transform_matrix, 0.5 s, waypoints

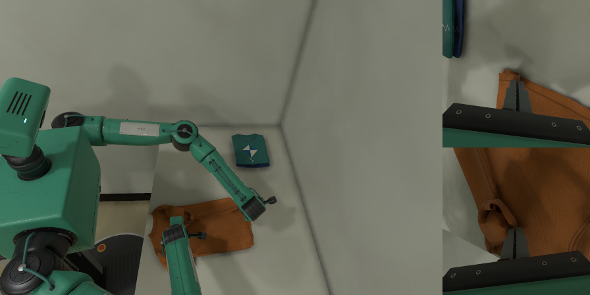R 395 -34 32, 3 56 -83, -7 -83 -56, 2. L 698 18 30, 13 55 -82, -7 -82 -56, 2. Base. Camera 428 -515 1018, 18 66 -73, 97 -22 4
right matrix: 0.997 -0.070 0.032 0.395 -0.076 -0.828 0.555 -0.034 -0.012 -0.556 -0.831 0.032; gripper: 0.002
left matrix: 0.989 -0.066 0.132 0.698 -0.129 -0.824 0.552 0.018 0.072 -0.563 -0.824 0.030; gripper: 0.002
base: 0.000 0.000 0.000

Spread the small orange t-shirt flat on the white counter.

right matrix: 0.996 -0.074 0.041 0.395 -0.083 -0.790 0.607 -0.029 -0.012 -0.609 -0.793 0.039; gripper: 0.000
left matrix: 0.989 -0.066 0.133 0.697 -0.130 -0.820 0.558 0.018 0.072 -0.569 -0.819 0.031; gripper: 0.000
